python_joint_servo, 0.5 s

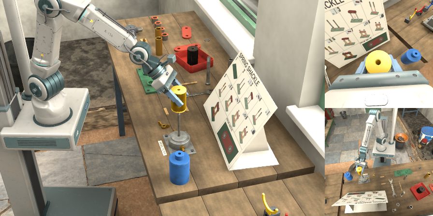R joints 31 11 17 115 -17 13 15, 606 -149 224, 65 -18 -73, -27 -96 0, 55. Torso joints 492. Base. Camera 625 -1486 1129, -6 81 -58, 100 5 -2
arm.servo_j([0.533, 0.192, 0.299, 1.999, -0.291, 0.220, 0.268])
arm.gripper.move(0.055)
torso.move(0.492)
base.move(0.000, 0.000, 0.000)

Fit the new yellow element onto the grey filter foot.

arm.servo_j([0.289, 0.285, 0.027, 2.083, -0.427, 0.028, 0.426])
arm.gripper.move(0.052)
